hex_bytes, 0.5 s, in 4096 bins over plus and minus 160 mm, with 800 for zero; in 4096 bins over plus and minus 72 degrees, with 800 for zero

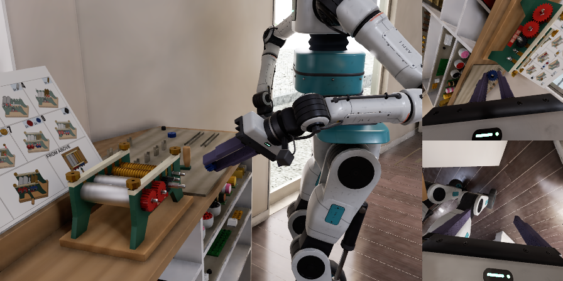R 271 559 1510, 28 94 -19, 10 16 98, 128. L 0 316 847, -74 54 40, -67 -59 -45, 27. Base. Camera 1175, -1 30 95, 100 2 0

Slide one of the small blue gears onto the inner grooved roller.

800800800800800800000A0092977C6067257D0FFF800800800
